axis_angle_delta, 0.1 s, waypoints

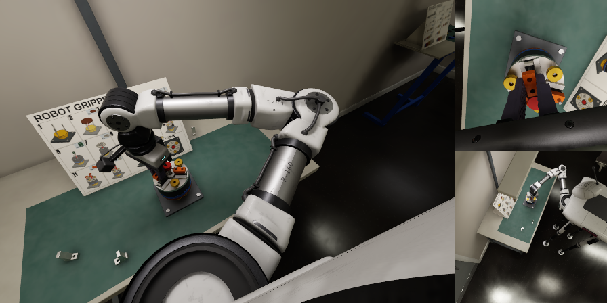R 577 54 1024, 1 -1 -100, 76 65 0, 15. Base. Head -21 51. Camera 241 -27 1470, 59 -22 -78, -36 -93 0

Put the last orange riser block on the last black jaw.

position: 0.0 0.0 -0.8; rotation: -0.56 -0.34 -0.75 0.4; gripper: 0.0
base: 0.0 0.0 0.0
head: 0.3 0.0
